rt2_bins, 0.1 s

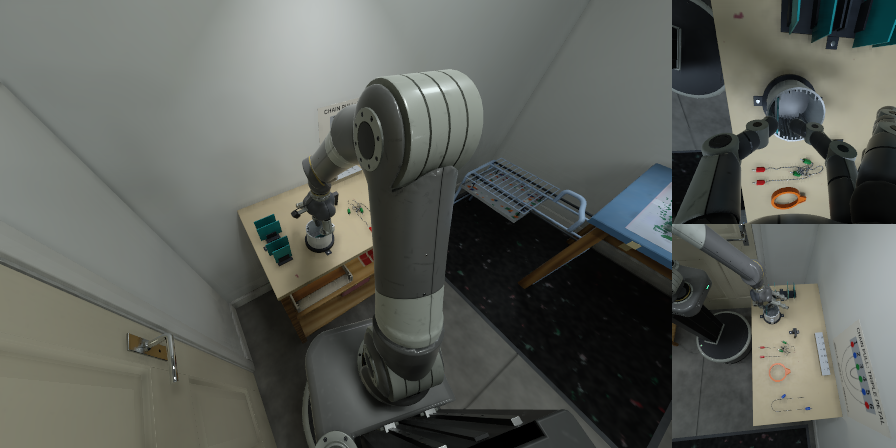R 537 62 129, 11 3 -99, 95 29 11, 14, tips 0 -20 176, 30 120 161, 0 18 178, -30 122 159. Camera 13 137 777, 62 -16 -77, -25 -97 0

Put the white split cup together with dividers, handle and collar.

0 137 141 131 128 128 128 229 128 128 128 128 129 127 128 128 128 128 128 128
